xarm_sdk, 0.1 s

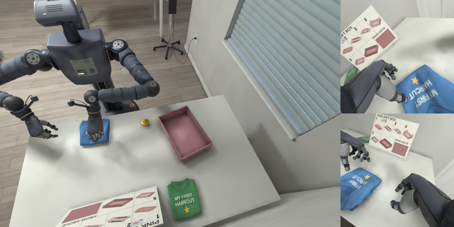R 445 -204 869, -1 42 -91, 100 9 3, 15, tips 14 26 124, 15 68 125, 7 44 74, -10 40 66, -21 39 59. L 504 8 864, -2 -6 -100, -98 19 0, 65, tips 15 -1 126, 18 -95 127, 5 -67 117, -11 -48 105, -21 -39 86. Base. Camera 955 269 1677, -50 18 -85, 27 96 5
right.set_servo_cartesian([445.2, -203.6, 869.3, 177.9, -24.9, 95.8])
right.set_gripper_position(136)
right.move_thumb(14.5, 25.6, 124.5)
right.move_index(15.1, 67.8, 125.4)
right.move_middle(6.6, 44.1, 74.5)
right.move_ring(-9.7, 39.9, 66.1)
right.move_little(-21.3, 39.3, 59.5)
left.set_servo_cartesian([504.5, 8.5, 864.2, 179.8, -3.8, -101.1])
left.set_gripper_position(573)
left.move_thumb(14.7, -1.1, 126.1)
left.move_index(17.6, -95.0, 127.0)
left.move_middle(4.7, -66.7, 117.2)
left.move_ring(-11.3, -48.0, 104.5)
left.move_little(-20.7, -39.3, 86.4)
base.move(0.0, 0.0, 0.0)

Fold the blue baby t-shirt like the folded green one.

right.set_servo_cartesian([445.4, -203.7, 869.2, 177.9, -24.9, 95.8])
right.move_thumb(14.6, 25.4, 124.5)
right.move_index(15.0, 67.2, 125.4)
right.move_middle(6.6, 44.0, 74.5)
right.move_ring(-9.7, 39.9, 66.2)
right.move_little(-21.1, 39.3, 59.5)
left.set_servo_cartesian([504.4, 8.6, 864.0, 179.7, -3.8, -101.1])
left.set_gripper_position(850)
left.move_thumb(14.7, 12.3, 123.6)
left.move_index(20.5, -105.1, 124.8)
left.move_middle(3.7, -103.7, 126.2)
left.move_ring(-12.3, -106.0, 121.9)
left.move_little(-28.7, -102.3, 103.5)
